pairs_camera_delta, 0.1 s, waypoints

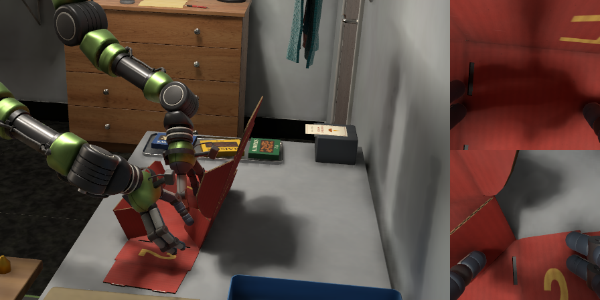R -88 165 1304, 62 74 27, -22 49 -84, 71, tips 0 -44 146, 12 44 147, -12 45 147. L -72 120 1493, 21 91 35, -21 39 -90, 105, tips 0 62 146, 12 -60 147, -12 -60 147. Camera 1486, 3 -92 -38

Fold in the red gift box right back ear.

R: position x=+27 y=+3 z=+24 rotation rx=-0.3 ry=+0.6 rz=-1.6 grip=+3 thumb thumb_x=+0 thumb_y=-3 thumb_z=+0 index index_x=+0 index_y=+0 index_z=+0 middle middle_x=+0 middle_y=-1 middle_z=+0 | L: position x=-6 y=+14 z=+11 rotation rx=+0.1 ry=+0.8 rz=+0.9 grip=-15 thumb thumb_x=+0 thumb_y=-10 thumb_z=+2 index index_x=+0 index_y=+0 index_z=+0 middle middle_x=+0 middle_y=+26 middle_z=+1
